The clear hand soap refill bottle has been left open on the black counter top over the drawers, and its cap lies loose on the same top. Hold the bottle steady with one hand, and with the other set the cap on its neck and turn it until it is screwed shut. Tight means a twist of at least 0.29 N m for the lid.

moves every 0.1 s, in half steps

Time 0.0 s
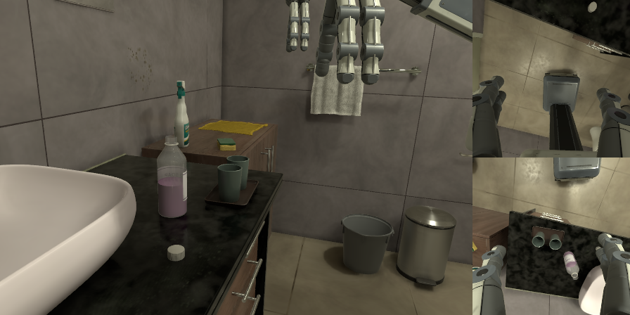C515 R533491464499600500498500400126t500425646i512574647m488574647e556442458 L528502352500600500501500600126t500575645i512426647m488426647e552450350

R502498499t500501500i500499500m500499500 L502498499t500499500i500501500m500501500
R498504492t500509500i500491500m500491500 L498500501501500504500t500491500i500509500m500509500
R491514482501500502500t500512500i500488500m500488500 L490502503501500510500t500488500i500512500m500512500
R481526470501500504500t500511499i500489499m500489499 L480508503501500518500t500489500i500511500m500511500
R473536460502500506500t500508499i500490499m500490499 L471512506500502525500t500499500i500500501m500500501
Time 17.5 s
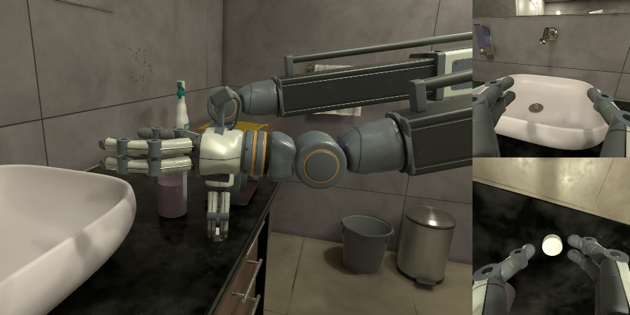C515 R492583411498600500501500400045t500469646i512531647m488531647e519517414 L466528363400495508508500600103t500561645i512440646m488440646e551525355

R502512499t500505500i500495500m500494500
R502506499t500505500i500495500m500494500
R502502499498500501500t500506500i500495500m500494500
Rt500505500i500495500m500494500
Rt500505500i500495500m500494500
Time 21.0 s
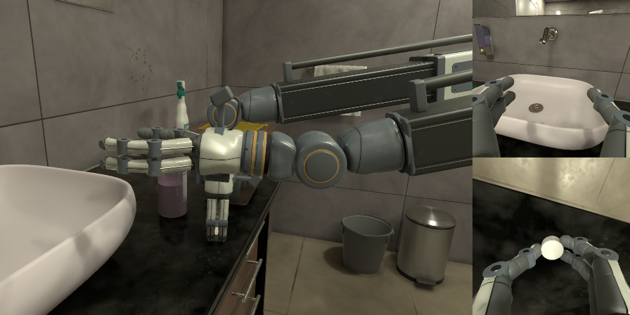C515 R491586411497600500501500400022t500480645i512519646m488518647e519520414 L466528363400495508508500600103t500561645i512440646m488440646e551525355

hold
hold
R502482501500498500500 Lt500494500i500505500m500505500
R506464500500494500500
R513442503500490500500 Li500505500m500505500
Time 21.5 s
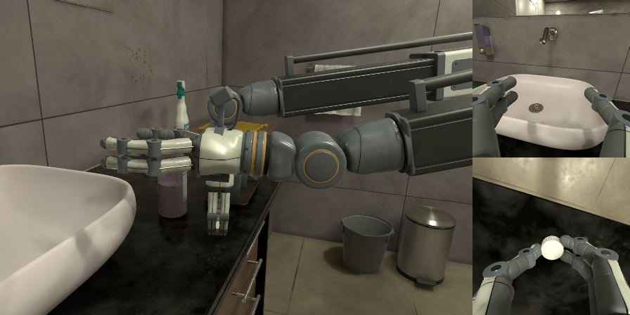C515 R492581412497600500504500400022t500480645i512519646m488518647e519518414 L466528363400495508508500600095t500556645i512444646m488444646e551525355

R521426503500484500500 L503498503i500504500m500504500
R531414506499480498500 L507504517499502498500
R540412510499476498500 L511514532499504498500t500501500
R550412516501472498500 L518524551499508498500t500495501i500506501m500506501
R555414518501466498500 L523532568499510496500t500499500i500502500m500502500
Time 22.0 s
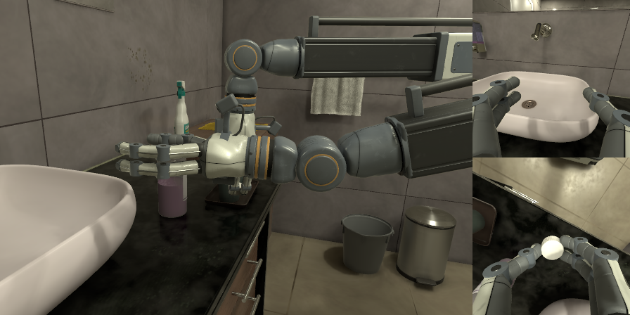C515 R502559414498600500526500403022t500480645i512519646m488518647e528499416 L468533371401497512512500599087t500553646i512449647m488449647e553527359

R543414520499458498500 L526540582499512496500i500499500m500499500
R522412521499450498500 L526544590499514496500
R489412522502444499500 L527546592498516494500
R462416519502442499500 L527546592498516494500
R455424516501444498500 L525546593500514494500
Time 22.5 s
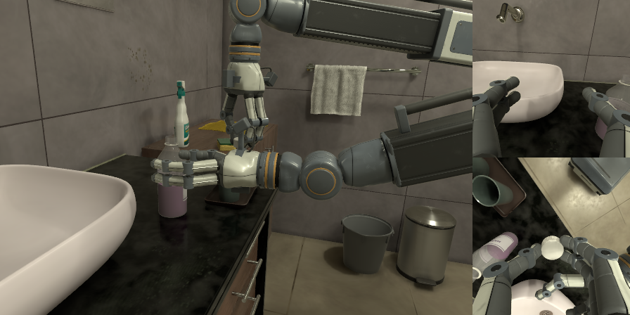C515 R501537420499600499568500427022t500480645i512519646m488518647e529480421 L475546396403502524524501597089t500554645i512447647m488447647e557535372

R460432515501448498500 L523546593498514494500
R473444514500456500500 L521546594499516496500
R480456512500464500500 L517548593499516496500
R486468510500474500500 L506542585499512496500
R491476506500482500500 L499536573498510494500
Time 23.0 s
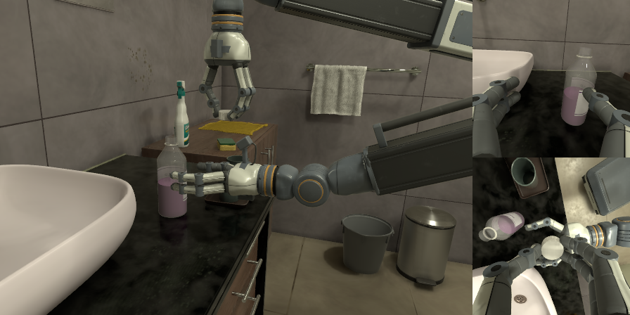C515 R494525423500600500588500453022t500480645i512519646m488518647e520469423 L479558420407506536536500593089t500554645i512447647m488447647e558544387

R497486503501490502500 L493530558499508496500
R498492501 L491522544499506498500
R499496498500498500500 L492514531499504498500
R502496499 L493508521
L497504511500502500500
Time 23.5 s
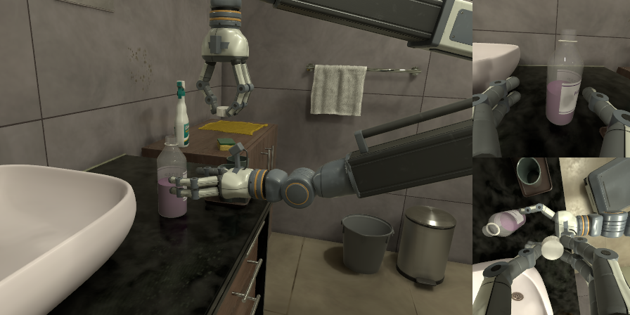C515 R493524423500600500590500457022t500480645i512519646m488518647e519468424 L476564429408508539539500592089t500554645i512447647m488447647e553549395

L500500506
L501498502
hold
hold
hold
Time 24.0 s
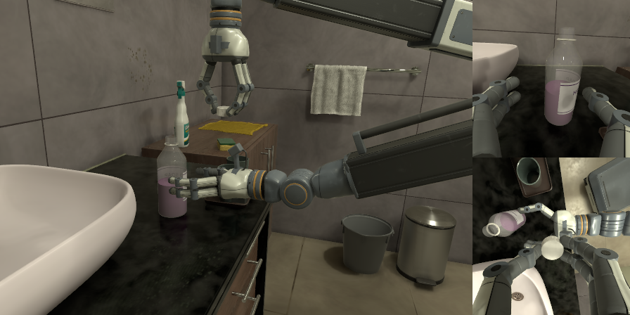C515 R494524423500600500590500457022t500480645i512519646m488518647e519467424 L476564430409508540540500592089t500554645i512447647m488447647e553549395

hold
R501498498
hold
hold
hold
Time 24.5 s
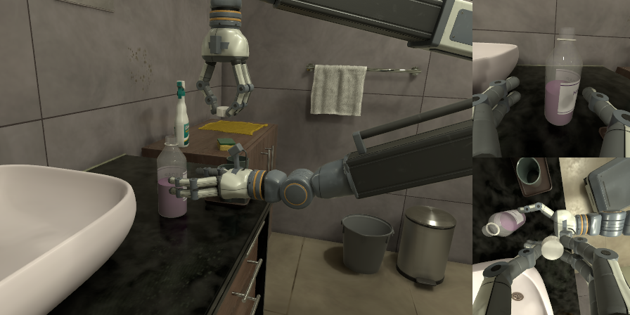C515 R493524423500600500590500457022t500480645i512519646m488518647e519468424 L476564430409508540540500592089t500554645i512447647m488447647e553549395

L512512499499502498500t500495500i500505500m500505500
L517526502497502497500
L492528517497504497500i500505500m500505500
L462520537t500497500i500505500m500505500
L451512542i500505500m500505500
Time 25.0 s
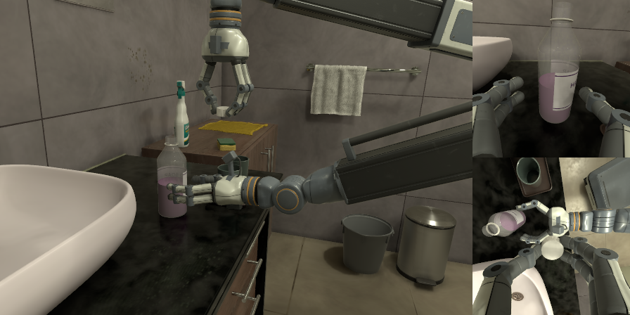C515 R493524423500600500590500457022t500480645i512519646m488518647e519468424 L472570435410510542542501591078t500549645i512454647m488454647e550553398

L459504538501502498500t500498500i500505500m500505500
R504496499 L470498527t500497500i500505500m500505500
L478496518t500497500i500505500m500505500
L488498509t500496500i500505500m500505500
Lt500496500i500505500m500505500
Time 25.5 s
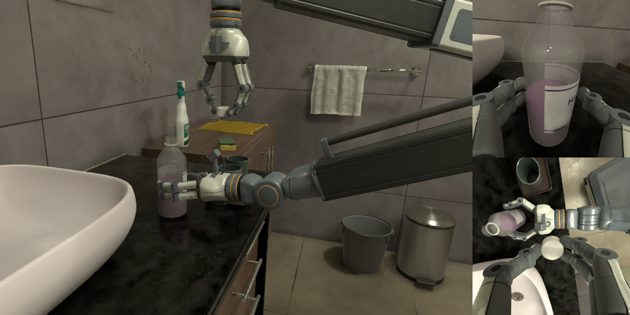C515 R494524423500600500590500457022t500480645i512519646m488518647e519468424 L465571441410511543543500590067t500545645i512460647m488460647e541554404

Lt500495500i500501500m500499500
Lt500495500i500499500m500499500
Lt500495500
Li500505500m500505500
L502496499t500491499i500509499m500509499
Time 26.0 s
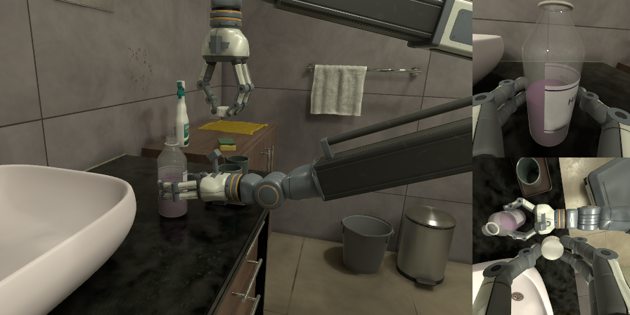C515 R494524423500600500590500457022t500480645i512519646m488518647e519468424 L466571441410511543543500590062t500540645i512461647m488461647e541554404

Lt500486498i500513499m500513499
hold
Lt500484497i500513498m500512498
Li500512498
hold
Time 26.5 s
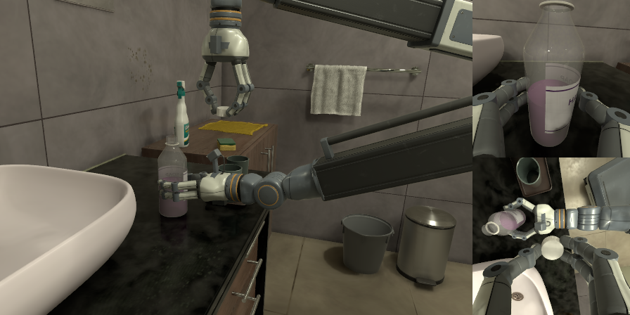C515 R494524423500600500590500457022t500480645i512519646m488518647e519468424 L466571441410511543543500590058t500539645i512463647m488463646e541554404

L504496499
L513488494
L527482486
L549478474
L569482463
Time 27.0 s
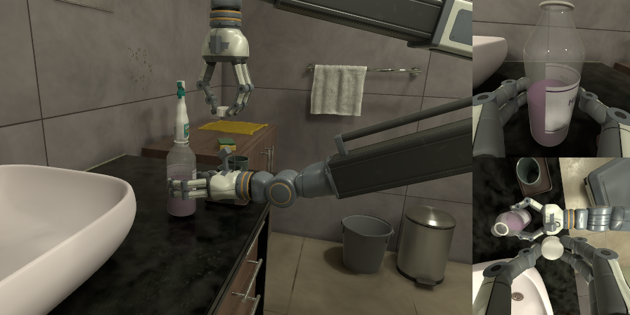C515 R494524423500600500590500457022t500480645i512519646m488518647e519467424 L473569437410511543543500590058t500539645i512464646m488463646e547552401

L585488454
L591496453
L584504457
L569508465
L545512475
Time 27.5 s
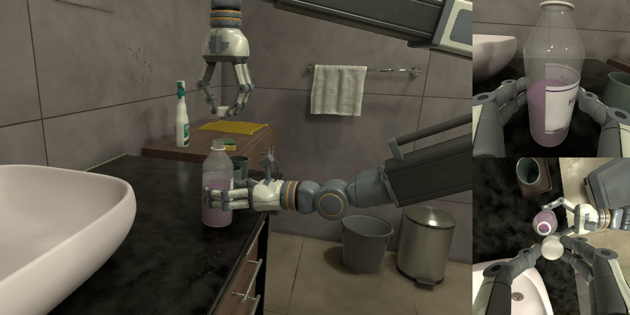C515 R494524423500600500590500457022t500480645i512519646m488518647e519467424 L494570426410511543543500590058t500539645i512464646m488463646e568551390

L525512487
L511508495
hold
hold
R503516503
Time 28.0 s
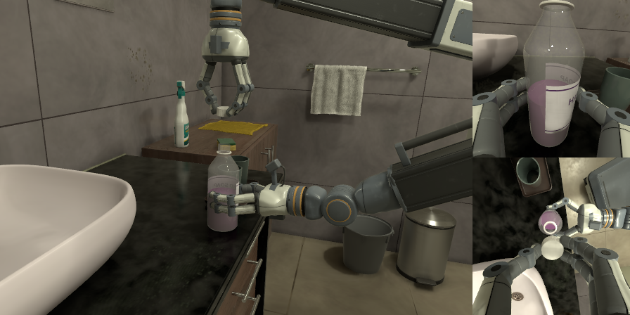C515 R494524423500600500590500457022t500480645i512519646m488518647e519468424 L496571425410511543543500590058t500539645i512464646m488463646e570552389

R502536508
R503546510
R504546507
R503540503
R502528499
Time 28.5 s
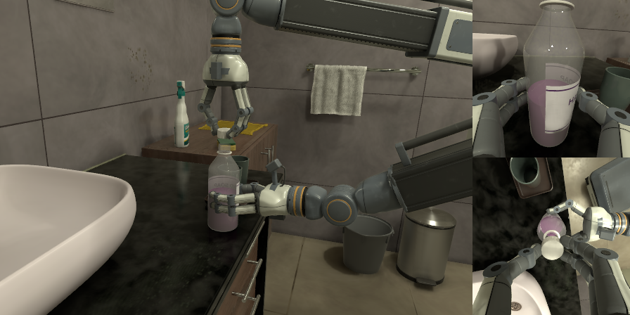C515 R494536425500600500590500457022t500480645i512519646m488518647e519477425 L496571425410511543543500590058t500539645i512464646m488463646e571552389

R502514499
hold
hold
hold
R502498499
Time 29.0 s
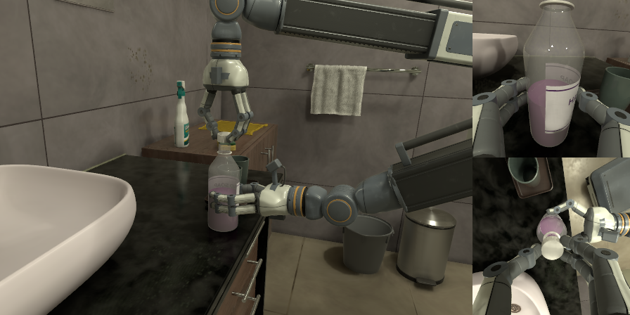C515 R494537425500600500590500457022t500480645i512519646m488518647e519479425 L496571425410511543543500590058t500539645i512464646m488463646e571552389

R500502500
R500506500
R502508499
R502510499
R502510499
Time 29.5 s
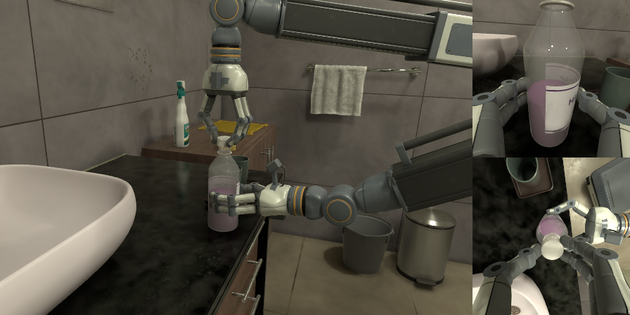C515 R494540425500600500590500457022t500480645i512519646m488518647e519481425 L496571425410511543543500590058t500539645i512464646m488463646e571552389

R502510499
R502508499
R502504499
hold
hold
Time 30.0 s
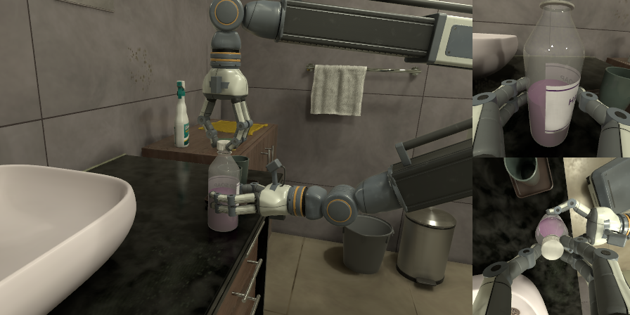C515 R494542425500600500590500457022t500480645i512519646m488518647e519483425 L496571425410511543543500590058t500539645i512464646m488463646e571552389

R502498499500518500500t500521491i500484494m500482493
R502498501500550500500t500525489i500481493m500479492
R502500501502578499500t500525488
R502498501502596499500
R502498499500604500500t500525488
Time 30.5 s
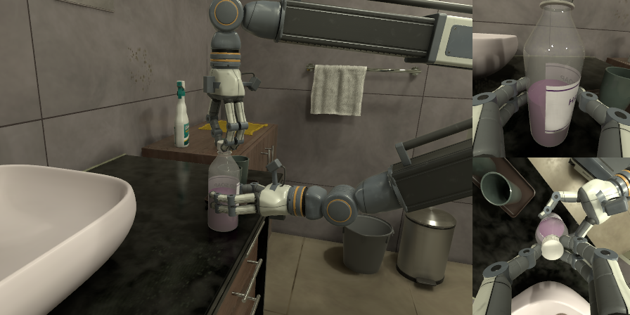C515 R494542425500600500558500418021t500480645i512519646m488518647e519483425 L496571425410511543543500590058t500539645i512464646m488463646e571552389

R502498501501608502500
R502500501501608502500
R502500499500608500500
R502498499500608500500
R502498499502608499500
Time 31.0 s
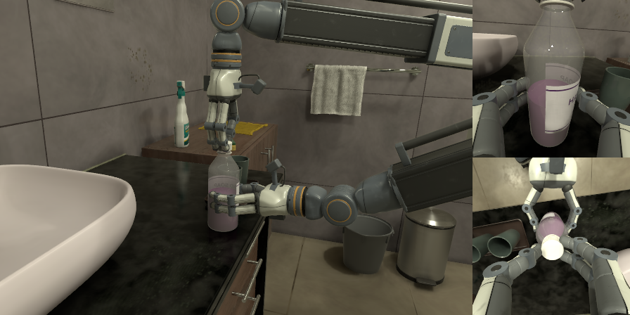C515 R494542425500600500454500411021t500481645i512519646m488518647e520483426 L496571425410511543543500590058t500539645i512464646m488463646e571552389

R502498499500606500500
R504500499500606500500
R504500499500608500500
R502498499500608500500
R502498499500608500500
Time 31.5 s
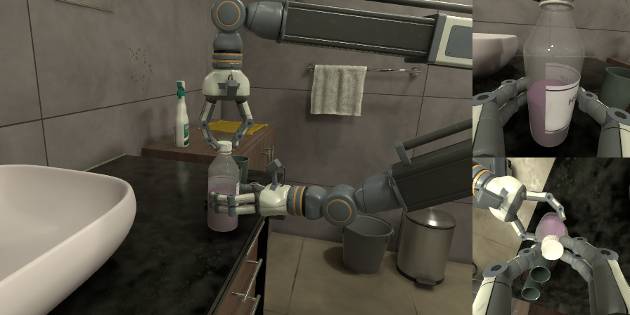C515 R494542425500600500401500489021t500481645i512519646m488518647e520483425 L496571425410511543543500590058t500539645i512464646m488463646e570552389

R502500499500608500500
R502500499500608500500
R501498498500608500500
R501498498500608500500
R502500499500606500500
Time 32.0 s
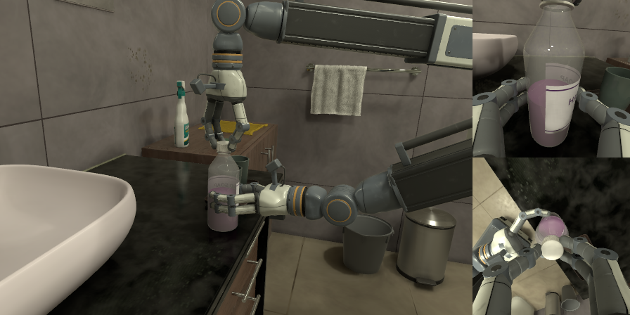C515 R494542425500600500436500577021t500481645i512519646m488518647e520483425 L496571425410511543543500590058t500539645i512464646m488463646e570552389

R502500499500606500500
R500498500500608500500
R499498498500608500500
R500500500500606500500
R502500499500604500500
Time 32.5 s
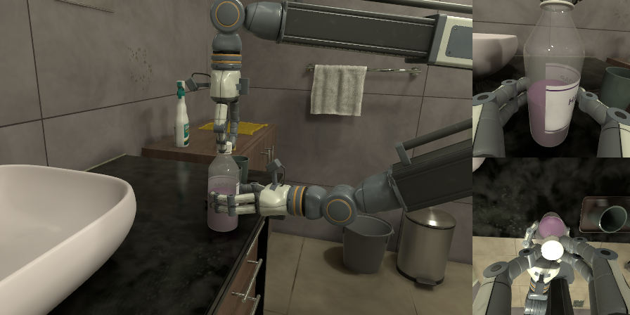C515 R494542425500600500528500596021t500481645i512519646m488518647e520484425 L496571425410511543543500590058t500539645i512464646m488463646e570552389

R502498499500584500500
R500498500500552500500
R500500500500530500500
R502500499501524502500
R502498499501520502500 L501500498500498500500
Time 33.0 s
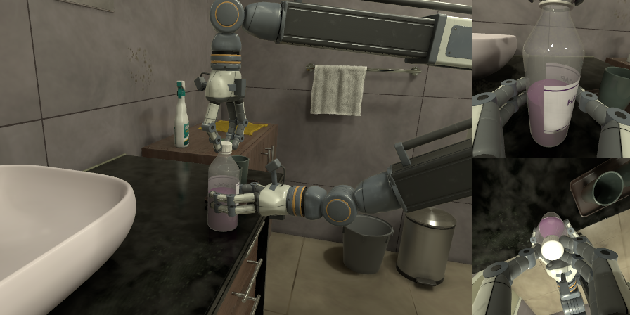C515 R494543424500600501564500577020t500481645i512519646m488518647e520484425 L496571425411511543544500590058t500538645i512463647m488463647e570552389

R502498499498514501500
R501500502498510501500
R501500502500510500500
R501498502500510500500
R502498499500498500500 L502496499500500500500
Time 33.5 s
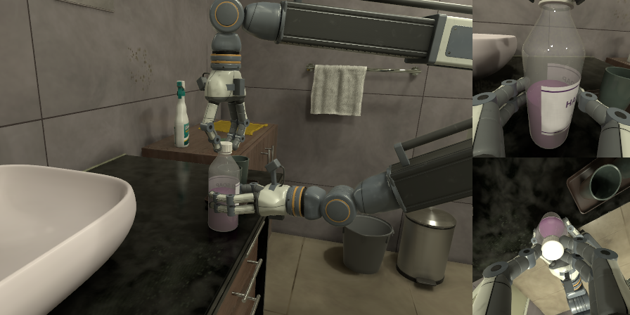C515 R494542424500600500569500573020t500481645i512519646m488518647e519484425 L495571425411511544544500590057t500537645i512463647m488463647e570552389

hold
hold
hold
hold
R502496499t500517493i500488496m500486495 L504498499t500492499i500508499m500508499
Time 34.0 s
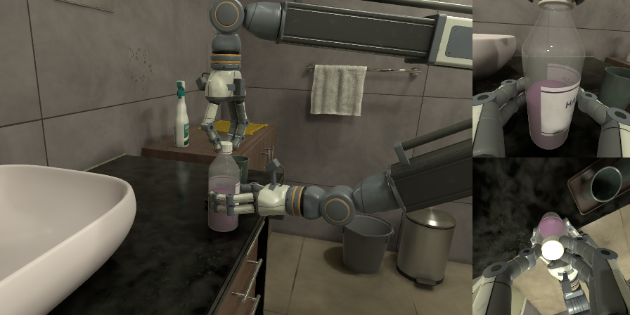C515 R494542424500600500567500575020t500481645i512519646m488518647e520484425 L495571425411511544544500590057t500537645i512463647m488463647e570552389

Rt500504499i500497499m500496499 L506498498t500498500i500502500m500502500
Rt500499500i500501500m500501500 Lt500501500i500499500m500499500
R502496499t500498500i500502500m500502500 Lt500502500i500498500m500498500
R500494500t500497500i500503500m500503500 Lt500503500i500497500m500497500
R502492499t500495500i500505500m500506500 L505496497t500505500i500495500m500495500
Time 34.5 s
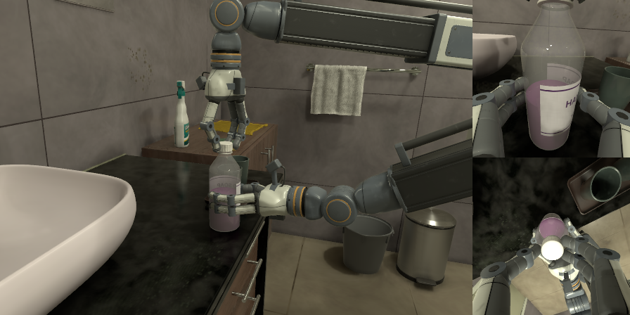C515 R494542424500600500567500574028t500477645i512522647m488522647e520483425 L496571425411511544544500590064t500541645i512460647m488459647e570552389

R502480499t500486500i500514500m500515500 L516494491t500513501i500487500m500487500
R504464499t500484500i500517500m500517499 L531494485t500518501i500483500m500483500
R510446499i500513500 L548492477t500514500
R515434500m500506500 L557490472m500493499
R519434501m500502500 L557490474i500497499
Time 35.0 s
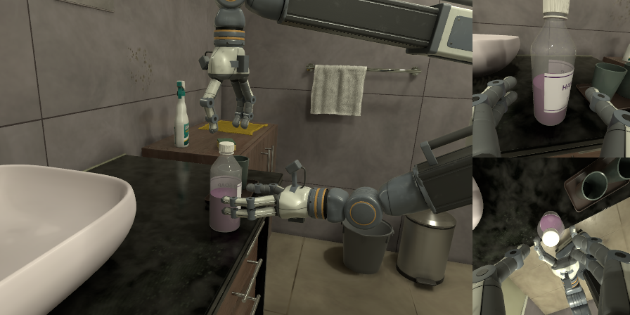C515 R496530425500600500567500574061t500461645i512538647m488539647e521475425 L506570420411511543544500590099t500559645i512443647m488442647e579551385

R519446501 L548492479t500501500
R519460501 L537492484
R515472500 L525494487
R510484499 L514496492
hold
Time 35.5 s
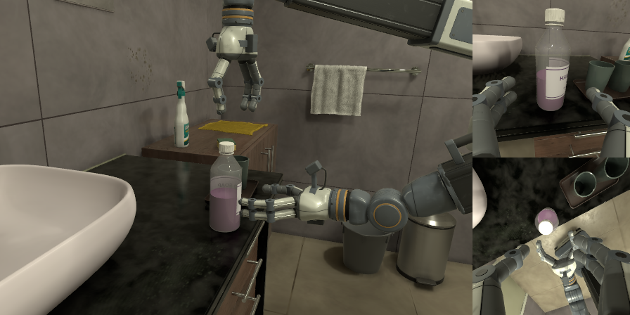C515 R499522425500600500567500574061t500460645i512539647m488539647e524467425 L513569416411511543544500590100t500559645i512442646m488442646e587549381

hold
hold
hold
R502498499
hold
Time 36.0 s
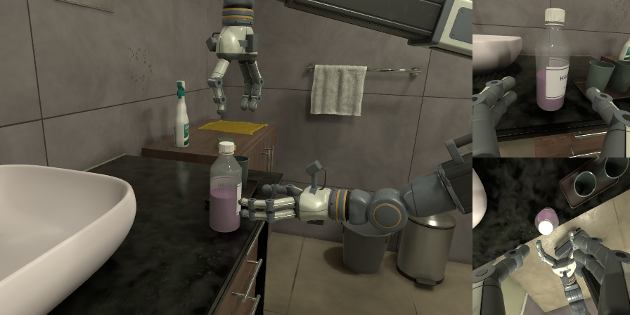C515 R499523425500600500567500574061t500460645i512539647m488539647e524467425 L513569416411511543544500590100t500559645i512442646m488442646e587549381

hold
hold
hold
hold
hold
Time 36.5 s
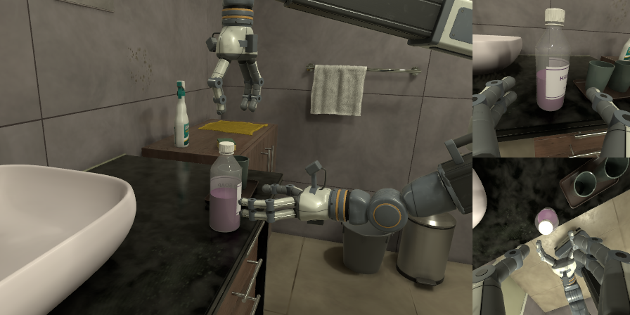C515 R499523425500600500567500574061t500460645i512539647m488539647e524467425 L513569416411511543544500590100t500559645i512442646m488442646e587549381

hold
hold
hold
hold
hold
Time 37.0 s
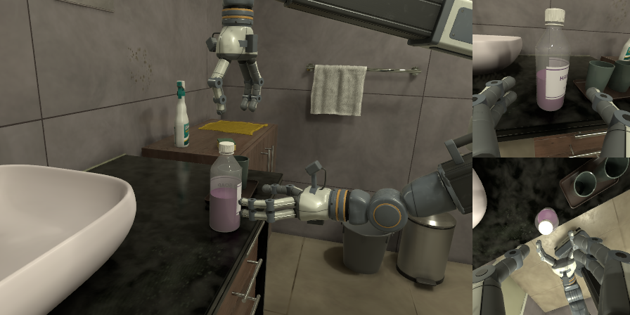C515 R499523425500600500567500574061t500460645i512539647m488539647e524467425 L513569416411511543544500590100t500559645i512442646m488442646e587549381

done
